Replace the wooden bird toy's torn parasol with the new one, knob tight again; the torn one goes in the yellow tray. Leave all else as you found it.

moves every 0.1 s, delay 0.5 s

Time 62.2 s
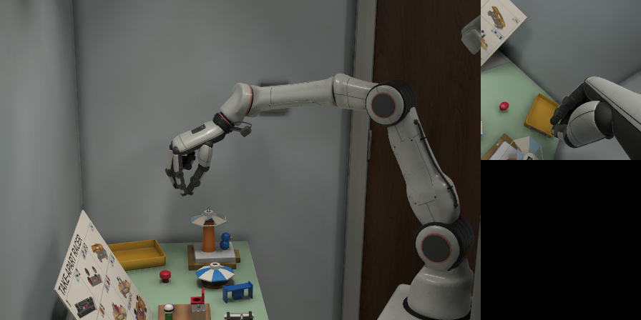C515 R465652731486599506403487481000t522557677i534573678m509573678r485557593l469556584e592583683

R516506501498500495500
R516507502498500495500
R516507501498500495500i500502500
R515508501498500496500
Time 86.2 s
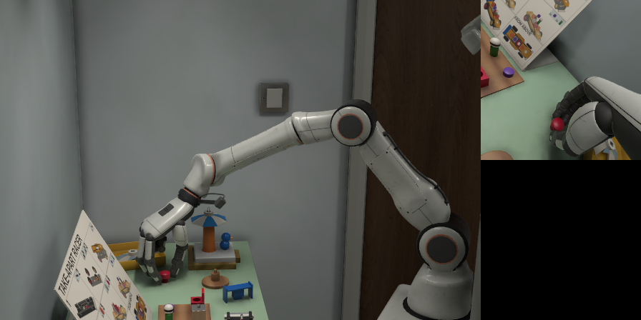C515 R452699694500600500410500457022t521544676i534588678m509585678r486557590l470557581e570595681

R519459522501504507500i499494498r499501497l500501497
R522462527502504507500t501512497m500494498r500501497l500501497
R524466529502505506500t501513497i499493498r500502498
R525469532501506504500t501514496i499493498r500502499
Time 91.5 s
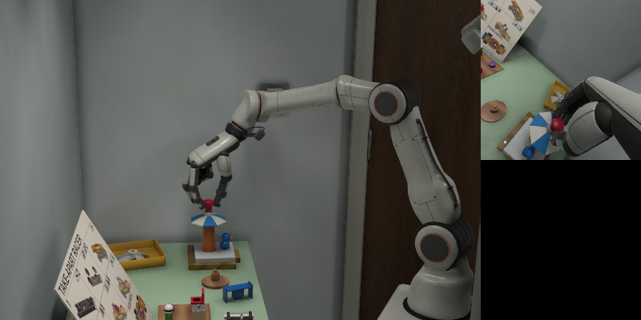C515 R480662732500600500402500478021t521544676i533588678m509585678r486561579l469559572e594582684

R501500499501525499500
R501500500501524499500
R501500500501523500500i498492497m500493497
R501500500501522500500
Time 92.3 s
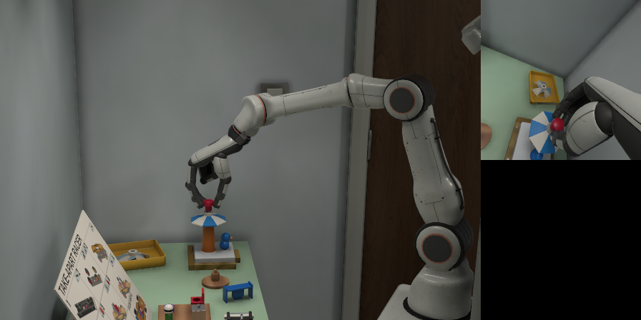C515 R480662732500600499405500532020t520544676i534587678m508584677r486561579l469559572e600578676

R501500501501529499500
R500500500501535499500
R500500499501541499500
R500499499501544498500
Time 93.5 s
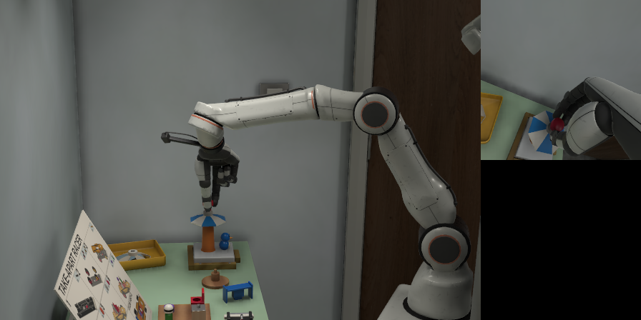C515 R480662731499600500521500598020t520545676i533587677m508584677r486561579l469559572e581586673

hold
hold
hold
R501498501500498500500t503512496i499493498m500496498
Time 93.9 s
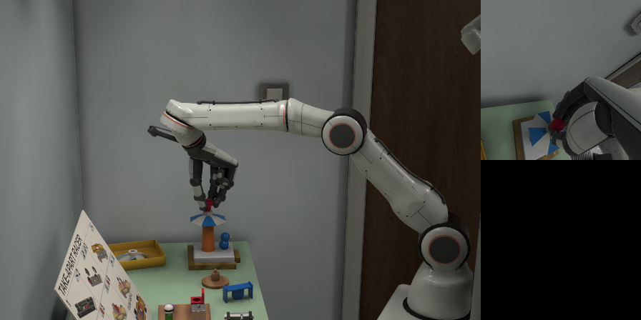C515 R480662732499600501567500574020t520545676i533587677m508584677r486561579l469559572e564599677

R501497500500497500500t501505499i500497500m500498500
R501497500500496500500t499500500i500501500m500501500
R501497500500493500500t499499500
R501498500499484501500t500499500i499502500m500502500
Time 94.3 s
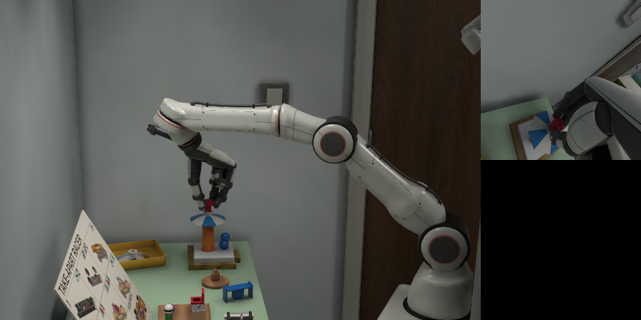C515 R480662732500600500573500568020t520545676i533587677m508584677r486561579l469559572e559605679

R501498500498475502500t500498500i500502500m500502500
R502498500496468503500t500496500i500505500m500505500r500500501l500500501
R502498502494463504500t500495500i500505500m500509500r500499502l500499502
R502498504491458504500t501497500i500503500m500508500r500497509l501497507
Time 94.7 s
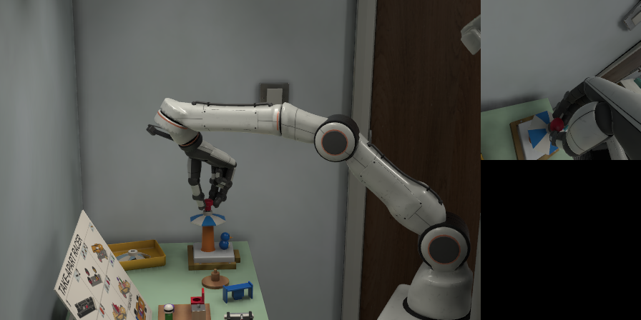C515 R480661732500600500570500572023t520543677i534589678m508585678r486561579l469559572e560604679

R501499504488454503500m500504500r500498506l501498505
R500499504488456501500r500496506l501498507
R500499503490460500500r500498505l501499506
R499499502491463499500i500501500
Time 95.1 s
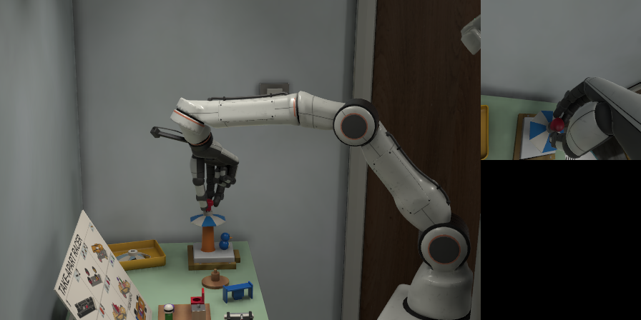C515 R480661732500600493530506595032t520539677i533594678m508591678r486561580l468559573e575590675

R499499501492465499500r500500503
R498500500494465498500r500501502
R499499499496465498500r500501502l500500501
R499499498497464499500
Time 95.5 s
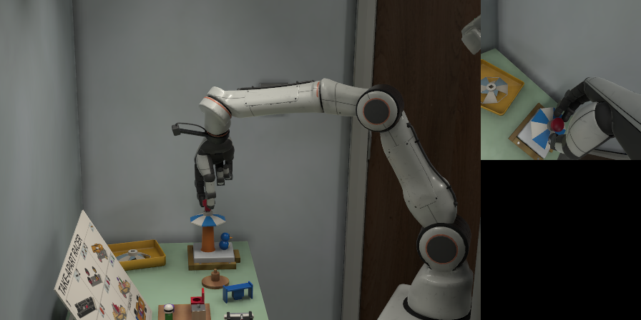C515 R480662732510597479467524591036t521538677i533594678m508596678r486556589l469556582e585585678

R499499498498463500500
R500499498499462501500
R500499497499461501500
R501499497499462501500
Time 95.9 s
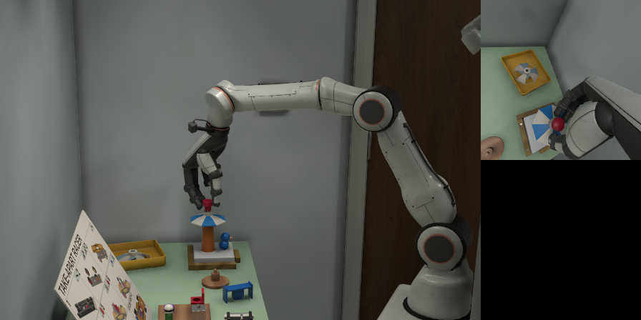C515 R480662732525595479431533565037t521538677i533595678m508596678r486557592l470556584e583586682

R501500497499462501500
R502499497499462501500
R502499497499461500500
R503499497499460500500
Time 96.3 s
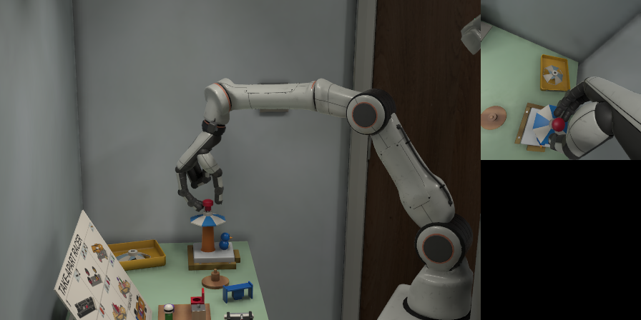C515 R479661732534594497407535510037t521538677i533595678m508596678r486557593l469556585e580590686

R503500497499461500500
R504500497499461500500
R504500498499461499500
R504500498499461499500
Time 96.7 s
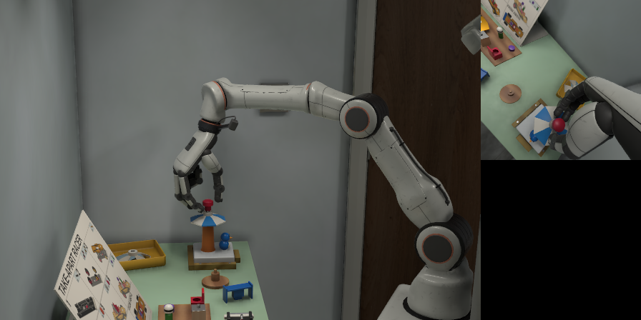C515 R479661732530594517417534457037t521538677i533595678m508596678r486557593l469556585e575594689

R504500499500462499500
R504500499500468499500
R504500500499474499500
R503500500499484498500
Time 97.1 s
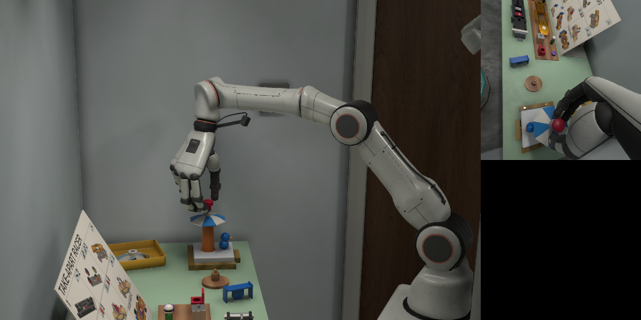C515 R480662731515594531455534418037t521538677i533595678m508596678r486557593l469556585e570599692

hold
hold
hold
hold
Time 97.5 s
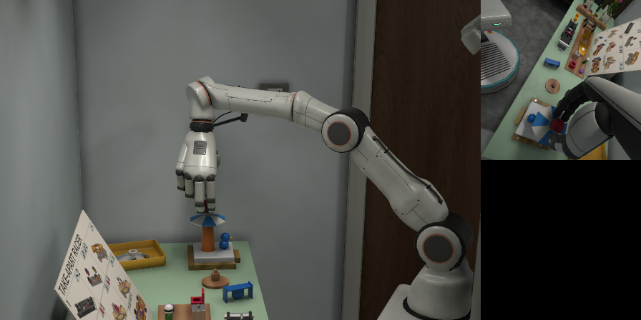C515 R480662731500594534496534406037t521538677i533595678m508596678r486557593l469556585e567602692

R501499500501501500500t500504500i500497500m501496500
R501499500501502500500t500505500i500496500m501495500
R501499500500502500500i500496500m500495500
R501500500500503500500t500504500i500496500m500495500
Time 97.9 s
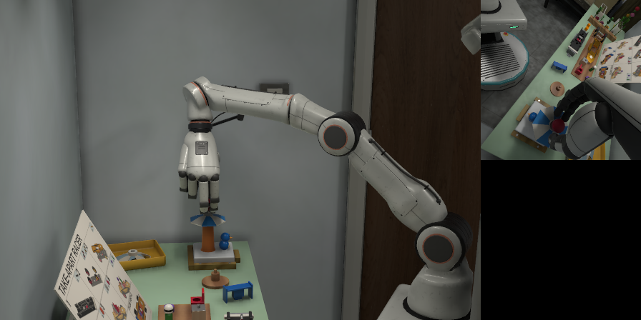C515 R480662731498594534505534406037t521538677i533595678m508596678r486557593l469556585e565605693

R501500500500504500500t500504500i500496500m500495500
R501499500500506500500t500499500i500496500m500500499
R500499500500515500500i500496500m500501499
R499499500500525500500t500502499i500501500m500498499
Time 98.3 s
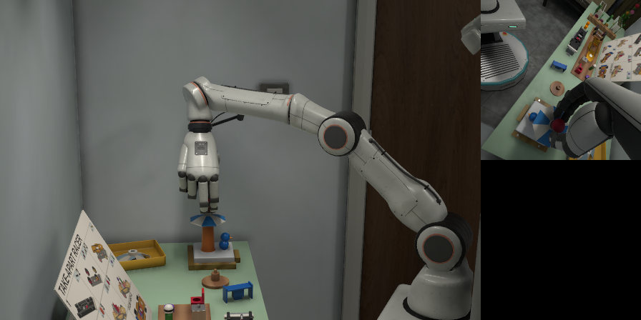C515 R480662731499594534503534406028t521542677i533592678m509591678r486557593l469556585e565604693

R499499501500532501500t501509498i500498499m500494499r500500499l501500499
R498498502500536501500t502516496i499495498m499492498r500500496l501501496
R498498502501539501500t502520495i499492498m499490497
R499498502501539501500m499490496r500500496l501501496
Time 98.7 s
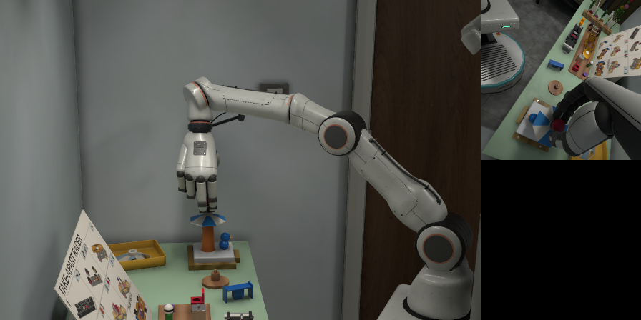C515 R480662731504594534491534407026t521541677i534588678m509590678r486557593l469556585e565604693

R499498502501539501500i499492498r500500496l501501497
R499498502500539501500m500490496r500501496l501501497
R500498503501539502500r500501496l500501497
R500498503501539502500r500501496l500500497
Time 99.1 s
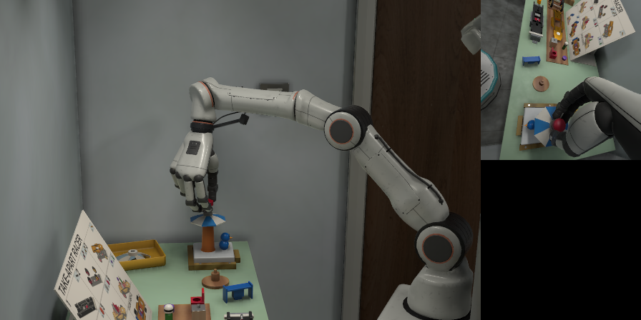C515 R480662732522594528446535424022t521545676i534588678m509588678r486557590l470557581e570599692

R501498503501539501500t501516495r500501496l500501497
R501498504501538500500
R501498504502538500500i498492497r499501497l500501497
R502498503502538500500
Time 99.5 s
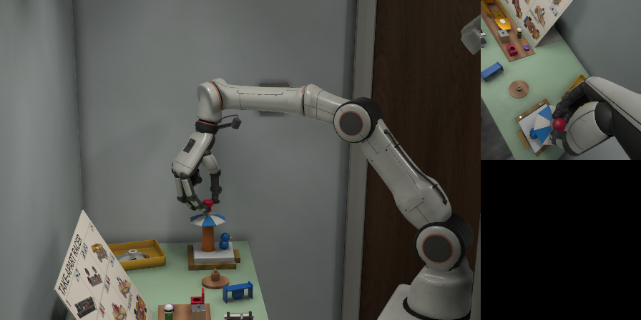C515 R480662732533594511412535467021t521546676i534587678m509588678r486558585l470558578e575594689

R503498503502538500500r499502498
R503498503501539500500
R503499503501540500500
R503499502501541500500
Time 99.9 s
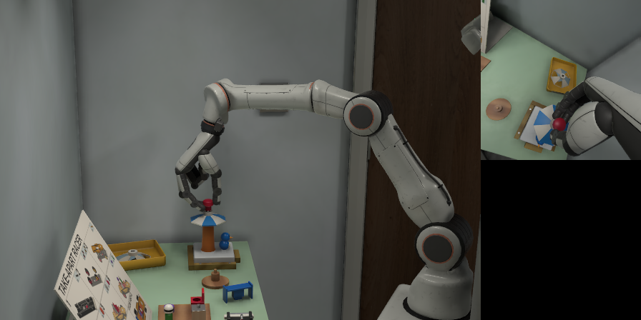C515 R480662732534594491409535521020t521546676i534587678m509588678r486559581l469559574e580590686

R503499502501542499500
R504499501501545499500
R505499500501547499500
R505499500501549499500
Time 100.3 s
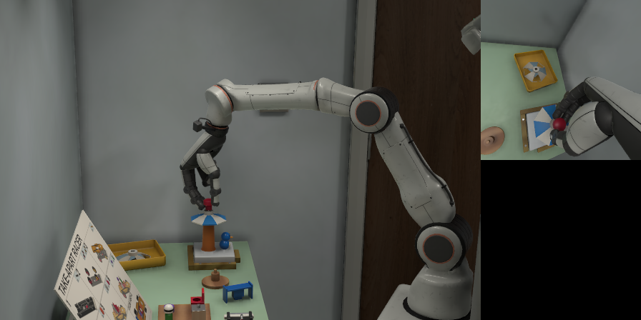C515 R480662732523594474436535569020t521546676i534587677m509588678r485560580l469559573e582587683

R505499499500551498500
R504500498500552498500
R504499497500553498500
R504499496499552498500
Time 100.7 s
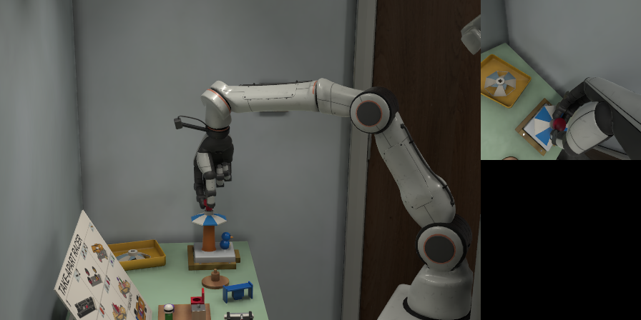C515 R480662732502594466493534594020t521546676i534587677m509588678r485560580l469559573e581587681

R503499496499552498500
R502500495499552499500
R501500494499552499500m499489495r500501499
R501499495498552499500
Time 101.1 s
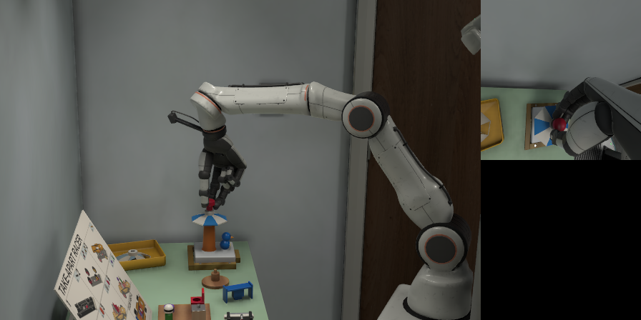C515 R480662732477594475561534572020t521546676i534587677m509588678r485560580l469559573e575591682

R500499495498551499500
R500499495498551500500
R499499496499547500500
R499498497498543500500
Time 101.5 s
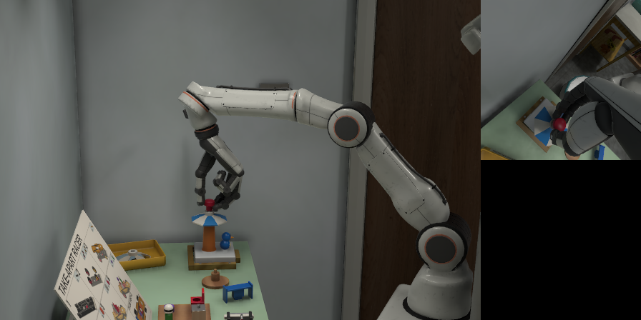C515 R480662732465594499594535507020t521546676i534587677m509588678r486560580l469559573e567599685

R499498498498534501500
R500498499499525501500
R500498498499514501500
hold
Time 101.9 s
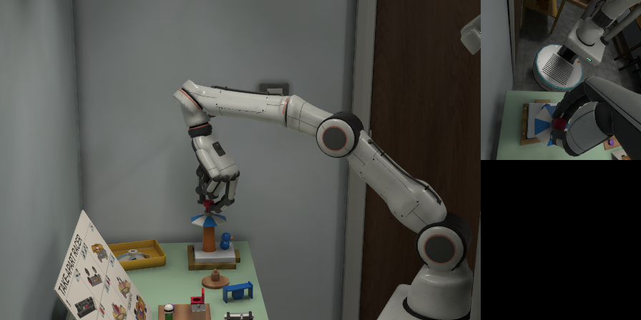C515 R480662732474594523573535442020t521546676i534587677m508588678r486561579l469559572e562605690

hold
hold
hold
hold
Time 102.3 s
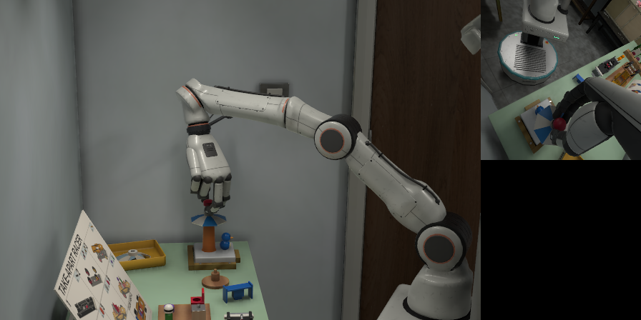C515 R480662732485594531546535418020t521546676i534587677m508588678r486561579l469559572e562606692

R501497499
hold
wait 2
R502498499499499500500t500507498i499496499m500494498
R502498499499497500500t500501500i500499500m500499500
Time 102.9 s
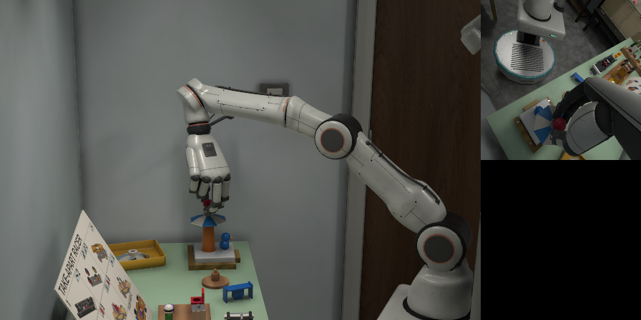C515 R480662732484594531545535418020t521546676i534587677m508588678r486561579l469559572e563606692

R502498500500495500500t500499500i500501500m500501500
R502498500500493500500t500499500i500502500m500502500
R503499500500484500500t500498499i500502499m500502499
R503499500500474500500t500498500i500502500m500502499
R504499501500465500500t500495500i500504500m500505499r500500504l501498503
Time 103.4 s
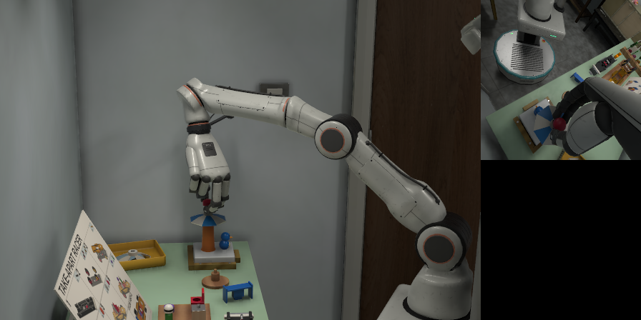C515 R480662731484594530545534418021t521546676i534587677m508588678r486561579l469559572e563606692

R504500502500458500500t500495501r500498505l501496505
R503500503500453500500i500503500m501502500r500497510l501498507
R503500504501450500500l500499504
R502500504501448500500r500500505l501500503
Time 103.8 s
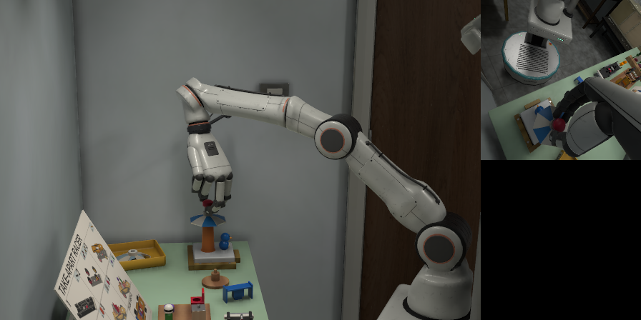C515 R480662731478594526561534428027t521543676i534590677m508591678r486561579l469559572e563605691

R502500504501448500500r500500503l501500502
R500500505501448500500r500500503l501500502
R500499504501448500500r500500503l500500503
R499499503501448500500r500499502
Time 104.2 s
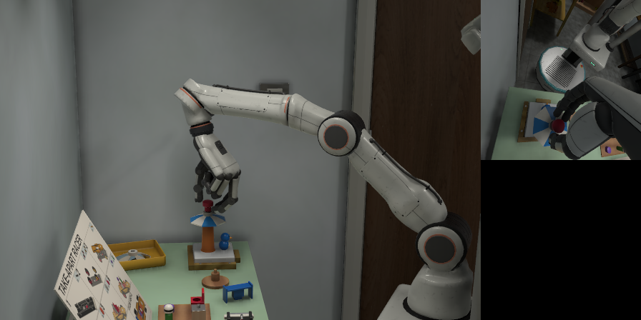C515 R480662731466594507591535479036t521538677i534594678m509596678r486558587l469556579e565601687

R498499503501448501500l500500502
R497499503501448501500
R497499502501448501500l501500501
R497499501501449502500
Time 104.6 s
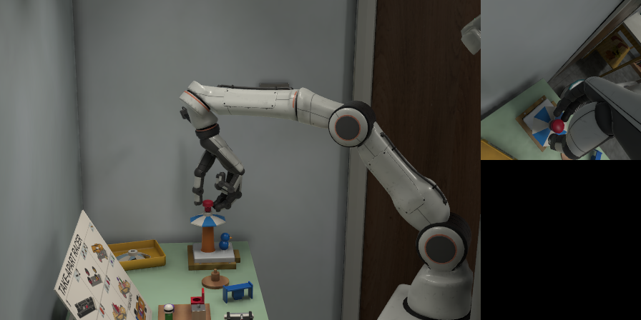C515 R480662732471594481579535550036t521537677i534595678m509595678r486558592l470556582e572594683

R497498501500451502500
R497498500500452502500
R498499499500455502500
R499500498500458502500
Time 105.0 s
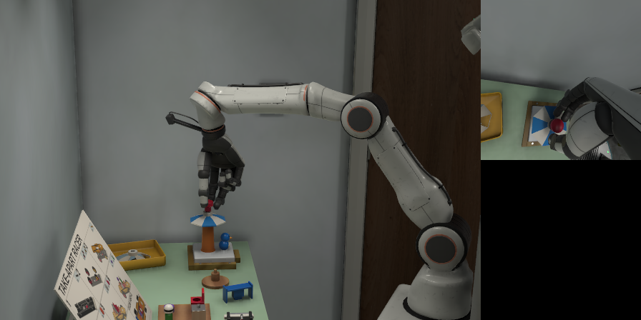C515 R480662732494594466520535592036t521537677i534595678m509595678r486557594l469556584e578589682

R499499498500459503500
R499499498500460502500
R499499497499462502500
R499500497499462501500
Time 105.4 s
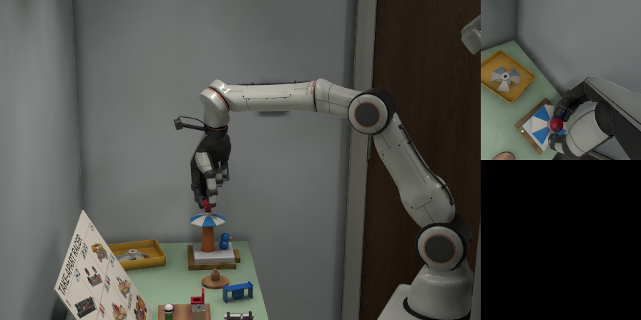C515 R480662732519594470453535581036t521537677i534595678m509595678r486557594l470556584e581588683

R500499497499462501500
R501500497499463501500
R502500497499462501500
R502499497499462501500
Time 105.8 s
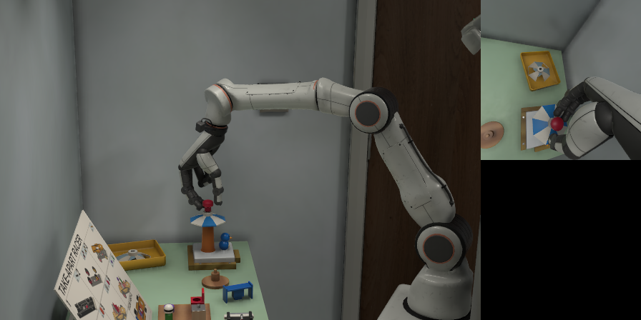C515 R480662732532594487415535539036t521537677i534595678m509595678r486557594l470556584e581588685

R502499497499462500500
R502499497499461500500
R503500498499461500500
R504500498499462500500
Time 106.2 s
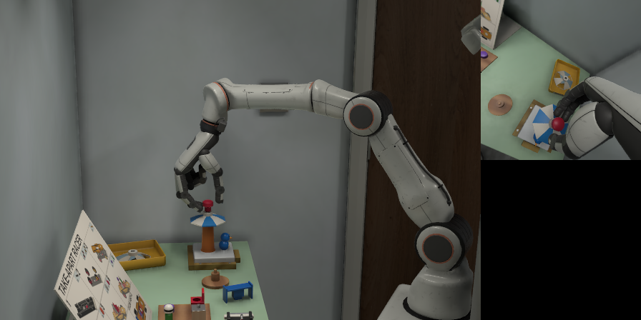C515 R479662732535594504407535493036t521537677i534595678m509595678r486557594l470556584e579591687

R504500498499462499500
R504500498499462499500
R504501499499463499500
R504500500500469499500
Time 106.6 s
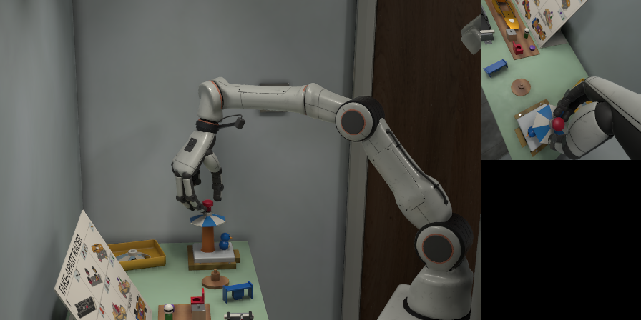C515 R479661731526594522426535442036t521537677i534595678m509595678r486557594l470556584e574595690

R503500500500476498500
R503500500500487498500
hold
hold
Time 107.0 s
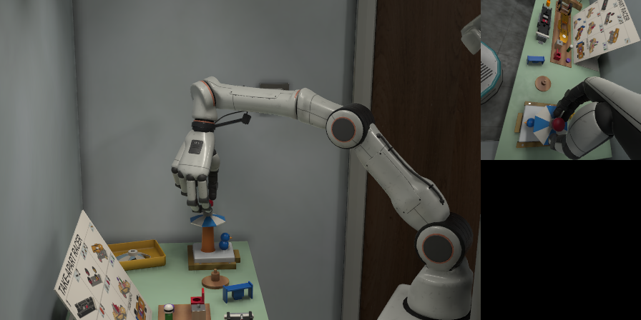C515 R480661731507594534476534409036t521537677i534595678m509595678r486557594l470556584e568601692

hold
hold
hold
R501500500
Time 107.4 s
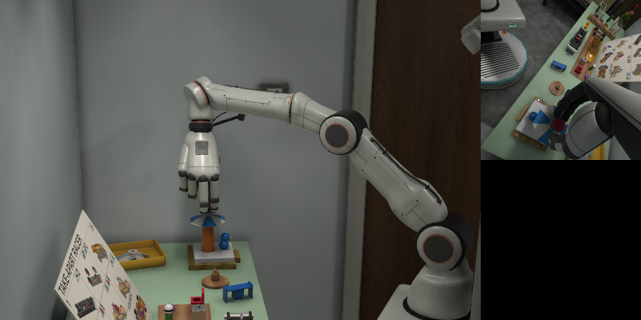C515 R480662731497594534505535406036t521537677i534595678m509595678r486557594l470556584e565603693

hold
R501500500
hold
hold
hold
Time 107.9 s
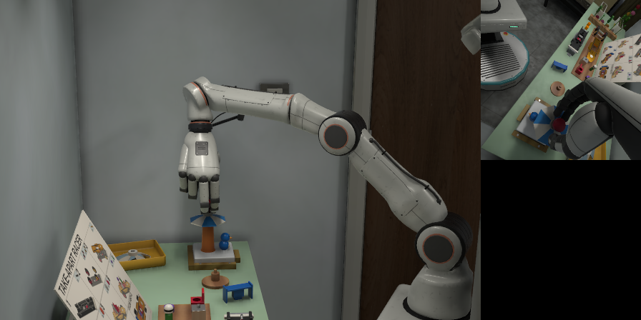C515 R480662731498594534505534406036t521537677i534595678m509595678r486557594l470556584e565604693

Rt501506500i500496500m500495500
R501500501500501501500
R501500501500502500500t500506500i500496500m500495500
R501499500500503500500t500505500i500496500m500501500
R501499500500504500500t500504500m500501500
R501498500500506500500t500500499i500496501
R500499500500515500500t500502499i499500500m500499500
